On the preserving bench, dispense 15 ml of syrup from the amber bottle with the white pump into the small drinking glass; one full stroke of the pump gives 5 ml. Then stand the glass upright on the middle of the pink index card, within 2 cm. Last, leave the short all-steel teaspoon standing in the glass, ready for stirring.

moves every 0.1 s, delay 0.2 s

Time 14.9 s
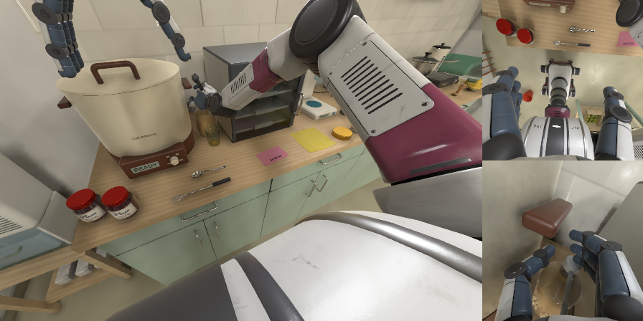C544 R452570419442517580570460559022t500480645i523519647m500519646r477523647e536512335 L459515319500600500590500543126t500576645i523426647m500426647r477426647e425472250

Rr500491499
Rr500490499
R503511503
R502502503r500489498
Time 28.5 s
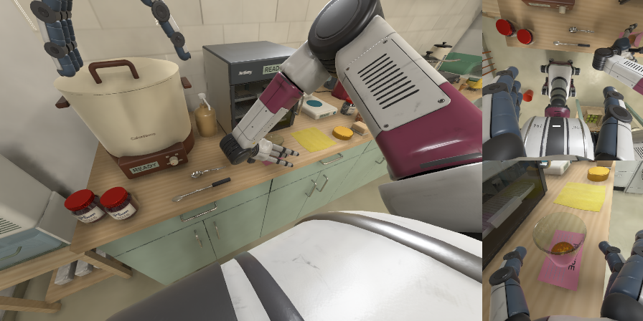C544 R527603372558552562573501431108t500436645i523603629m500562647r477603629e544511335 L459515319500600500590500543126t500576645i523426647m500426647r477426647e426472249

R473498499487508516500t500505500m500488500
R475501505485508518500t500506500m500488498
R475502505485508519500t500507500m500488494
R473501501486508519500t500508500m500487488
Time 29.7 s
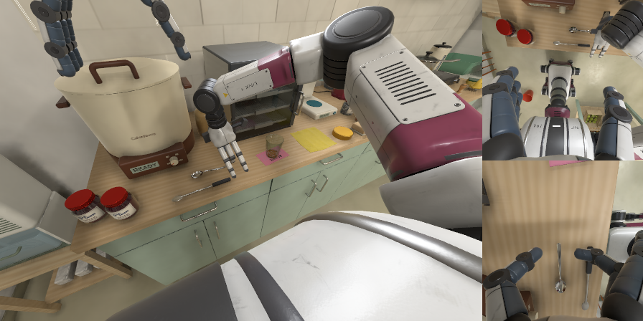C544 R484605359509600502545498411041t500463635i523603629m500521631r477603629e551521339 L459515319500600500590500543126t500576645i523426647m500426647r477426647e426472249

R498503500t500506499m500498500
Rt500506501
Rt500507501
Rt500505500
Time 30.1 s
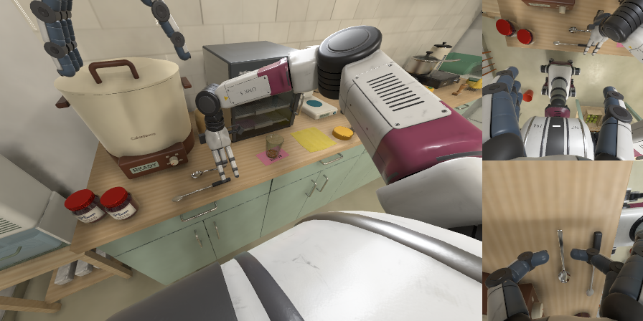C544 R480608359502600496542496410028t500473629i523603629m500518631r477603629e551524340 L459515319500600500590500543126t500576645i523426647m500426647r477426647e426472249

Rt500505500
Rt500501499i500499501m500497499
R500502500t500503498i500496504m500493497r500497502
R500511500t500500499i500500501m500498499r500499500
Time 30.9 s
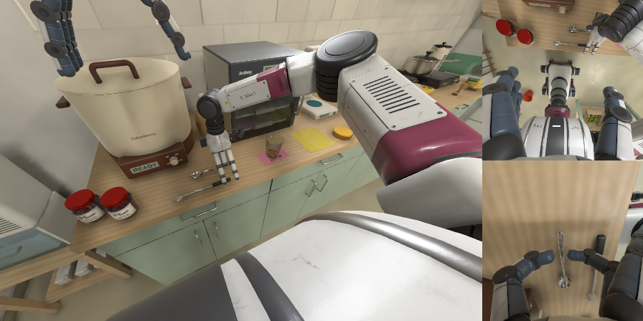C544 R480615359502600496543496410019t500479629i523601631m500516630r477602629e550527340 L459515319500600500590500543126t500576645i523426647m500426647r477426647e426472249

R500513500
R500507500
hold
Rt500500502
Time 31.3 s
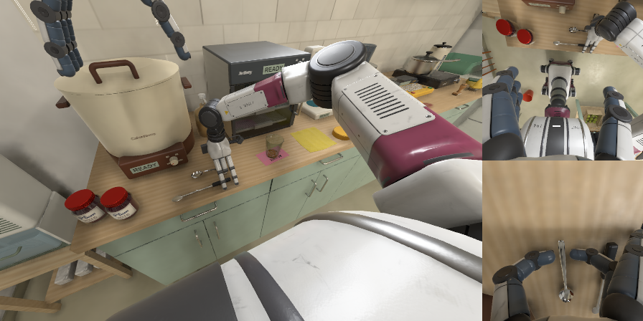C544 R480619360501600497542497410019t500481627i523600631m500518630r477602629e549529341 L459515319500600500590500543126t500576645i523426647m500426647r477426647e426472249

hold
Rt500503502i500502498m500497501
Rm500496501
Rt500503502m500496501
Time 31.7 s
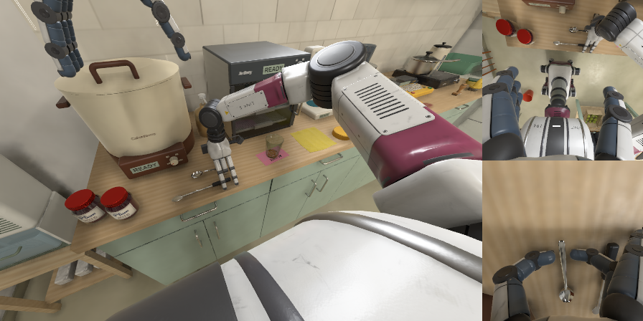C544 R480619359501600497542497410019t500481627i523600631m500518630r477602629e549529341 L459515319500600500590500543126t500576645i523426647m500426647r477426647e426472249

Rt500503502m500496501
Ri500503497m500496501
Rt500502502m500496501
Rt500502501m500496500
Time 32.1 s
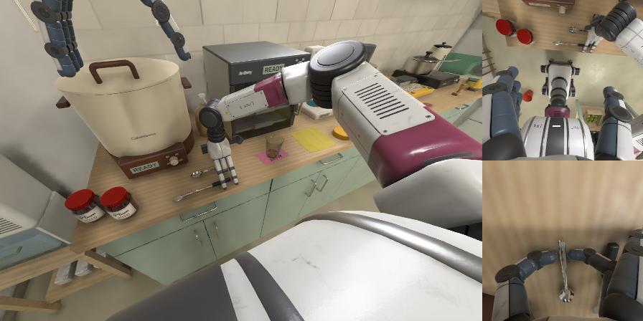C544 R480619359501600497542497410011t500484628i523599632m500513630r477602629e549529341 L459515319500600500590500543126t500576645i523426647m500426647r477426647e426472249

Rt500503501m500495500
hold
Rt500503502m500496501
Rt500498501m500500501
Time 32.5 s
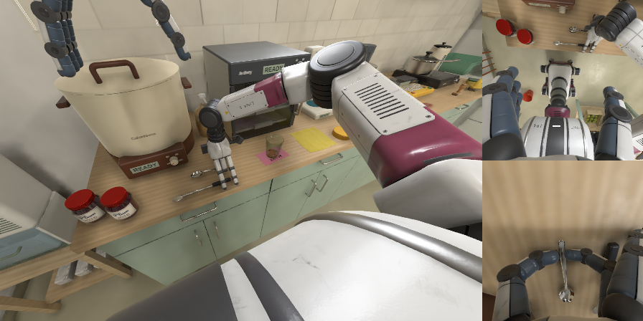C544 R480619359501600497543497410004t500487627i523599632m500508630r477602629e549529341 L459515319500600500590500543126t500576645i523426647m500426647r477426647e426472249

Rt500500501i500502498m500498499r500498502
Rt500501500i500499501m500496498r500496503
R501502499t500502500i500497502r500494505
R501497499i500496503r500494505
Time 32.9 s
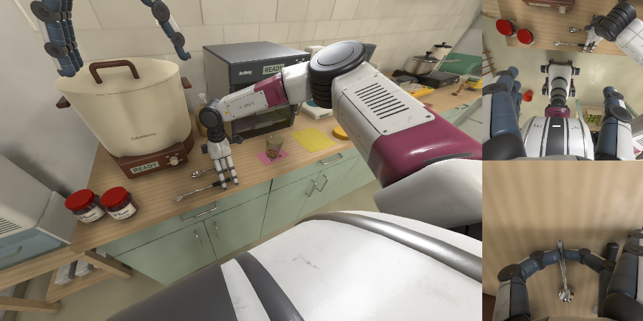C544 R480619359501600497543497410004t500487627i523599633m500508629r477602630e549529341 L459515319500600500590500543126t500576645i523426647m500426647r477426647e426472249

R501494499i500496503m500496498r500495504
R500491500t500503499i500494504r500494504
R500490500i500494504m500495498r500493504
R500489500t500504498i500493504r500493504
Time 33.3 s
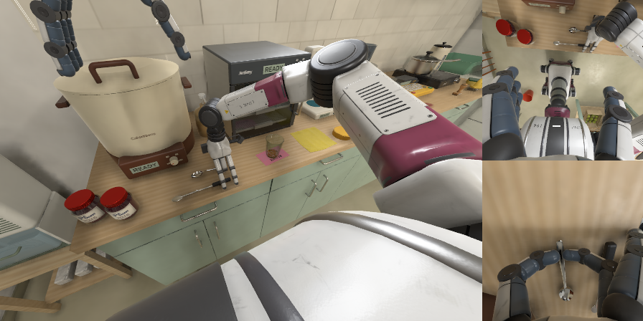C544 R480617359502600496543496410003t500487628i523594636m500507630r477594635e550528340 L459515319500600500590500543126t500576645i523426647m500426647r477426647e426472249

R500486500i500493504m500494497r500494504
R500482500i500493504r500495503
R500481500i500493504r500495503
R500483500i500493504r500495503
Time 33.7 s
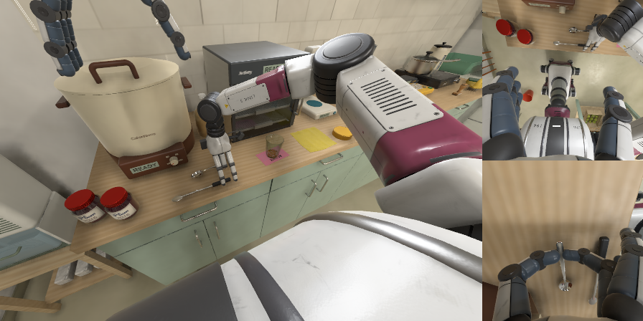C544 R480612359502600497543496410002t500487628i523587641m500507630r477588639e551525340 L459515319500600500590500543126t500576645i523426647m500426647r477426647e426472249

R500490500
R500497500r500495503
Rr500495503
hold
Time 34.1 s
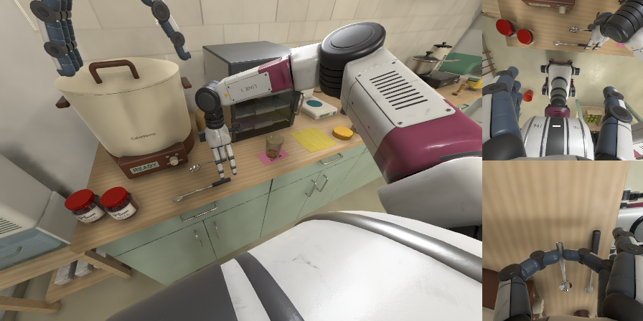C544 R480606359502600496543496410002t500487628i523580645m500507630r477583643e551522339 L459515319500600500590500543126t500576645i523426647m500426647r477426647e426472249

R501498500
R509489501504497497500
R518478501508492495500
R525468501512488492500
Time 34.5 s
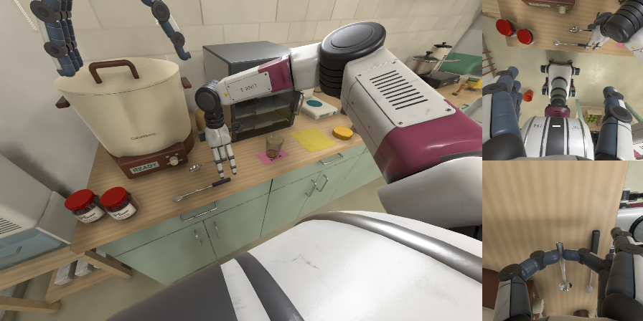C544 R481605359502600497543496410002t500487628i523579645m500507630r477578645e552520339 L459515319500600500590500543126t500576645i523426647m500426647r477426647e426472249

R531461502514487490500
R534459503515487489500
R536460505515488488500e522474486
R537463508514491485500
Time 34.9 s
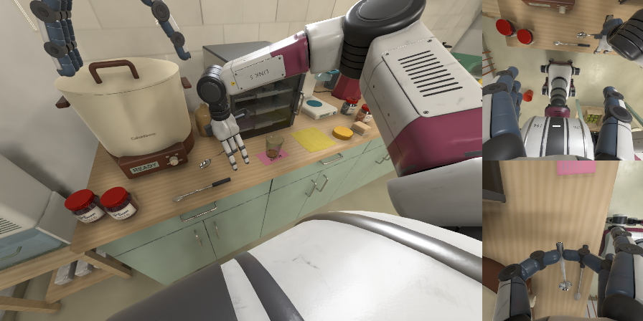C544 R495588361514597520560508421002t500487628i523579645m500507630r477578645e561507334 L459515319500600500590500543126t500576645i523426647m500426647r477426647e426472249

R540467513513496483500
R540472517512501481500
R541477520511506480500
R540481523511509480500
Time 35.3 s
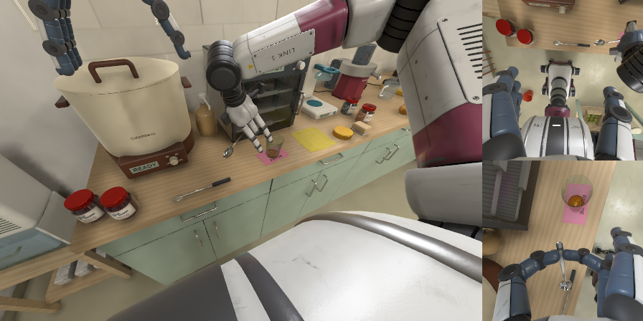C544 R512573366533585540568508427002t500487628i523579645m500507630r477578645e566498328 L460514319500600500590500543126t500576645i523426647m500426647r477426647e426472249

R540485524510510480500
R541489526511509480500
R541493526511506481500
R535497522509503484500t500503499i500501499m500495498r500502499
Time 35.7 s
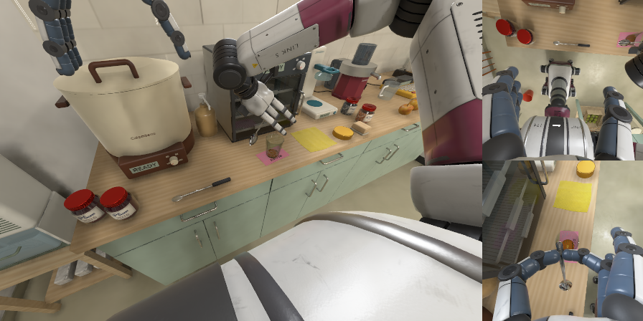C544 R528567375558568545561502420002t500487628i523579645m500507630r477578645e564495326 L460514319500600500590500543126t500576645i523426647m500426647r477426647e426472249

R526500516506500489500i500503498r500504498
R514501509504499494500i500504497r500505497
hold
Ri500504498r500503498
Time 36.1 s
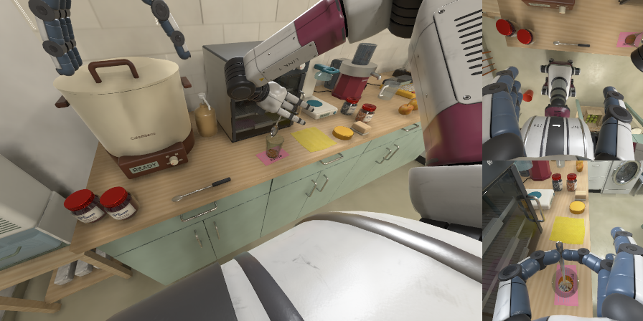C544 R542565383571550550558499419002t500487629i523580644m500507631r477580644e563496327 L460514319500600500590500543126t500576645i523426647m500426647r477426647e426472249

hold
R500502500
R499514501500500499500
R498527501
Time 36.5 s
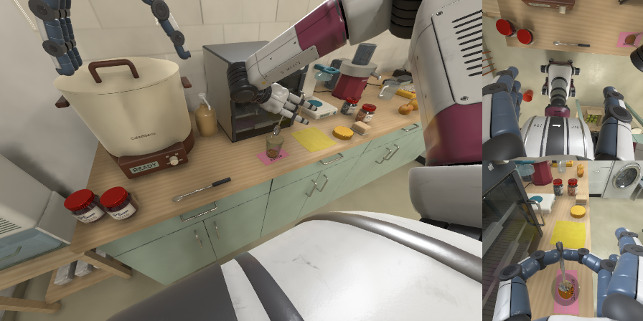C544 R542565384571549551558499419002t500487629i523585642m500507631r477584642e563496327 L460514319500600500590500543126t500576645i523426647m500426647r477426647e426472249

R498536501
R499538500
R500534500e493520511
R500528500e495518509
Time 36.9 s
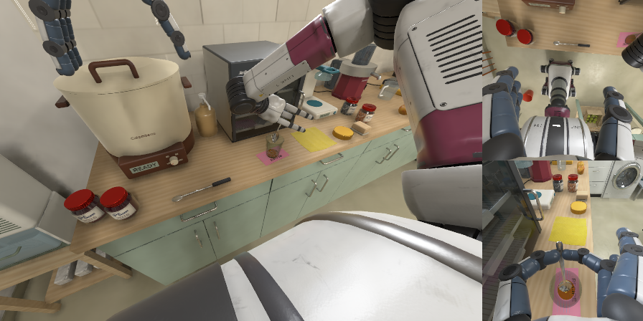C544 R541578384572548550558499419002t500487629i523585641m500507631r477584642e558503332 L460514319500600500590500543126t500576645i523426647m500426647r477426647e426472249

R500521500e496512506
R499514500e497509504
R499507499
hold
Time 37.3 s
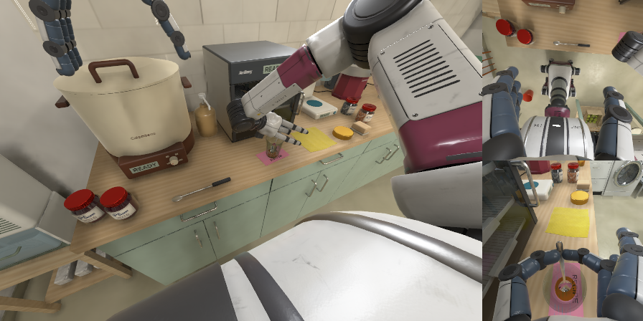C544 R541589384572548551558499419002t500487629i523585641m500507631r477584642e556509335 L459515319500600500590500543126t500576645i523426647m500426647r477426647e426472249

hold
hold
Rr500501500
Rt500501499m500498499
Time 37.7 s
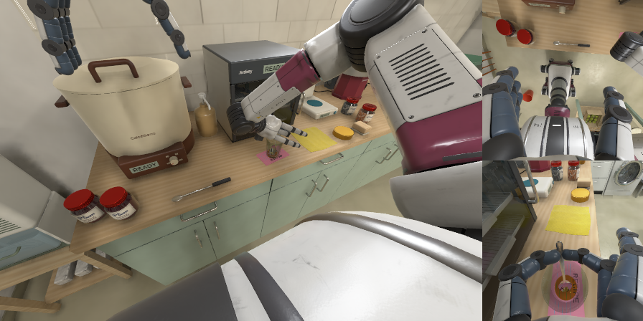C544 R541589384571548551558499419002t500487629i523585642m500507631r477584642e556509335 L460514319500600500590500543126t500576645i523426647m500426647r477426647e426472249

Rt500499500m500501500r500499500
Rt500498500m500502500r500499500
Rt500497500m500504500
Rt500495500i500501499m500505500r500502499
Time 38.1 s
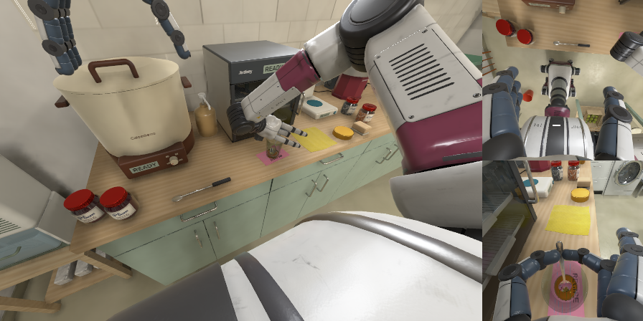C544 R541590384571548551558499419002t500487629i523585642m500507631r477584642e556509335 L460514319500600500590500543126t500576645i523426647m500426647r477426647e426472249

Rt500494500i500509494m500509500r500509495
Rt500496500i500513491r500514491
Ri500514491r500514491
Ri500510493r500510493
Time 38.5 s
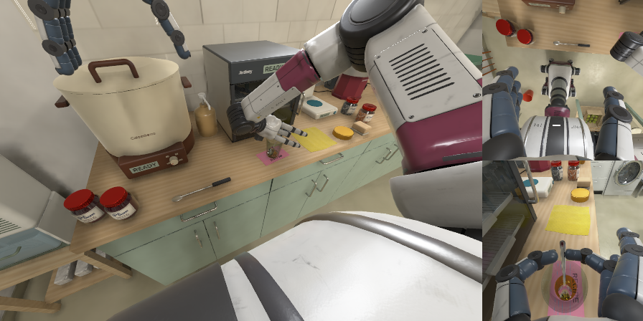C544 R541590384571548551558499419015t500482629i523591637m500515631r477591638e556509335 L460514319500600500590500543126t500576645i523426647m500426647r477426647e426472249

Ri500506496r500506495
Ri500502498r500503497
hold
hold
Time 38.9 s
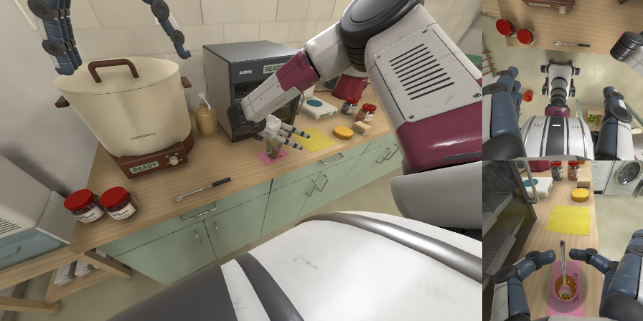C544 R541590384571548551558499419019t500481628i523601631m500517631r477601631e556509335 L460514319500600500590500543126t500576645i523426647m500426647r477426647e426472249

R494494496t500495501i500501499m500505500r500501499
R487488491t500487501m500513500
R483482488t500483505m500518505
R483479488m500514504
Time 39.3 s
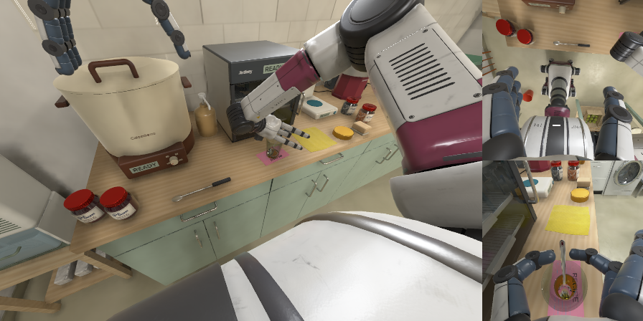C544 R538587382571548551559499419026t500477629i523602629m500521631r477602629e555508334 L460514319500600500590500543126t500576645i523426647m500426647r477426647e426472249

R482476488e484479489
R483473488m500503501e482475486
R483471487e485476485
R483473488e484478484
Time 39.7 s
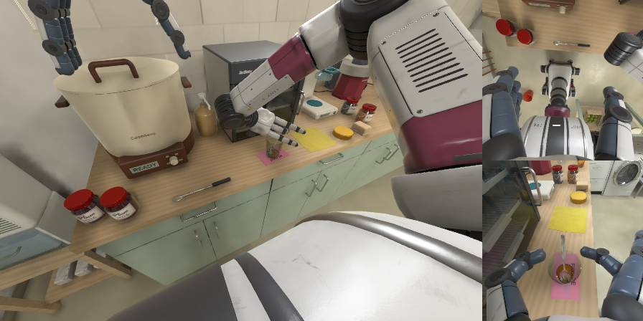C544 R532579377571548551559499419052t500465633i523602629m500534635r477602629e549500330 L460514319500600500590500543126t500576645i523426647m500426647r477426647e426472249

R486477491t500499500e486481485
R489482493
R494490496
R499497499
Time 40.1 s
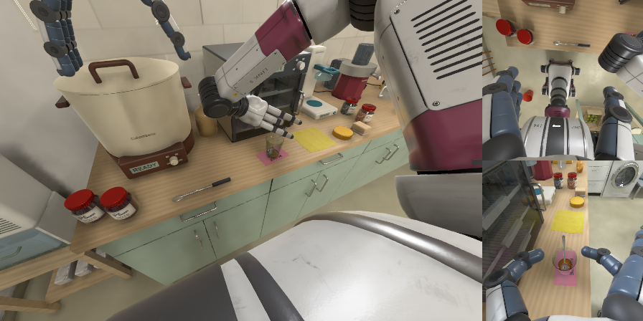C544 R525567372571548551559499419055t500463634i523602629m500535635r477602629e544492324 L460515319500600500590500543126t500576645i523426647m500426647r477426647e426472249

hold
hold
hold
hold
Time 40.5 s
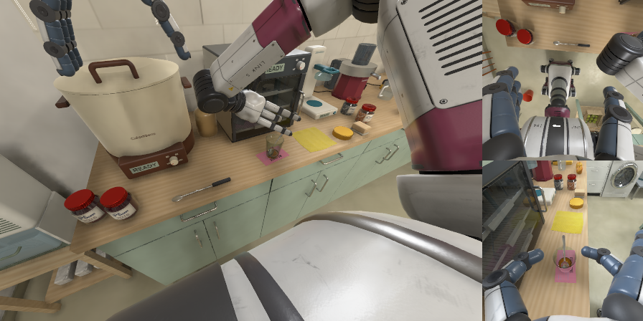C544 R524566372571548551558499419055t500463634i523602629m500535635r477602629e544491323 L460515319500600500590500543126t500576645i523426647m500426647r477426647e426472249

hold
hold
hold
hold
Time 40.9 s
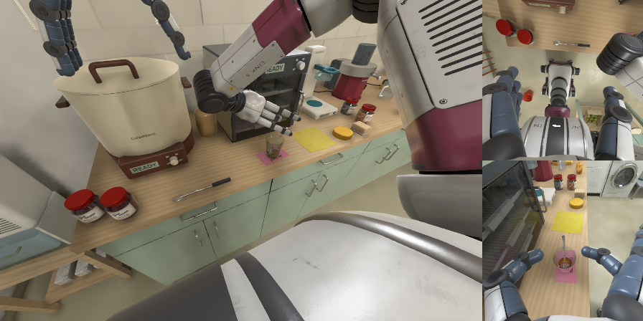C544 R524566372571548551558499419055t500463634i523602629m500535635r477602629e544491323 L460515319500600500590500543126t500576645i523426647m500426647r477426647e426472249

hold
hold
hold
hold
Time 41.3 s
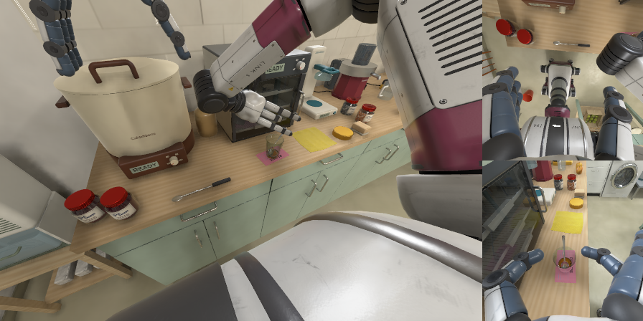C544 R524566372571548551558499419055t500463634i523602629m500535635r477602629e544491324 L460515319500600500590500543126t500576645i523426647m500426647r477426647e426472249

hold
hold
hold
hold
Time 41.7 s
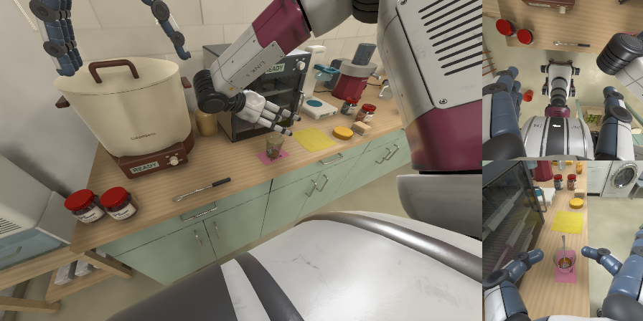C544 R524566372571548551558499419055t500463634i523602629m500535635r477602629e544491324 L460515319500600500590500543126t500576645i523426647m500426647r477426647e426472249

done
